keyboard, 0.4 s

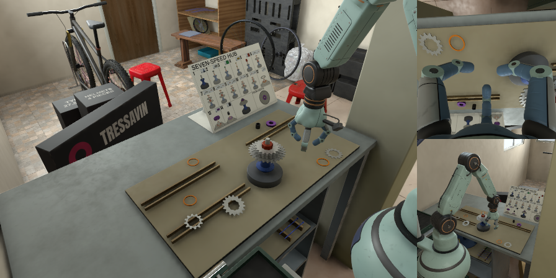R 296 559 733, -1 100 0, -99 -1 -11, 43, tips 0 -33 138, 24 14 131, -24 14 131. Base. Camera 1490, -3 58 81, 100 4 0

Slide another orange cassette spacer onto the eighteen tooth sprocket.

> d36 f22 w9 e3 z5 thumb 0 2 -2
